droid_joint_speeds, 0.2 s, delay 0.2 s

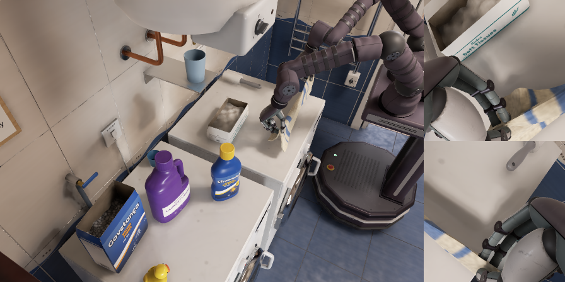R joints -31 50 25 91 -48 58 73, 485 215 957, -42 -2 -91, 90 12 -42, 3, tips 15 21 139, 23 39 139, 5 39 138, -9 36 58, -23 35 52. L joints 41 25 8 79 -19 54 -22, 476 622 956, -43 -2 -90, -90 -11 42, 1, tips 14 -22 139, 23 -39 139, 6 -38 138, -9 -36 57, -23 -35 52. Torso joints 506. Camera 244 1578 1899, 34 -59 -73, -87 -50 0

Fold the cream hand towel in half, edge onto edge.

[0.10, -0.01, 0.15, -0.11, 0.50, 0.42, 0.03, 1.00, 0.000, 0.000, 0.000, 0.000, 0.000, 0.000, 0.000, 0.000, 0.000, 0.000, 0.000, 0.000, 0.000, 0.000, 0.000, -0.11, 0.06, -0.05, -0.09, -0.19, 0.61, -0.06, 1.00, 0.000, 0.000, 0.000, 0.000, 0.000, 0.000, 0.000, 0.000, 0.000, 0.000, 0.000, 0.000, 0.000, 0.000, 0.000, 0.000]
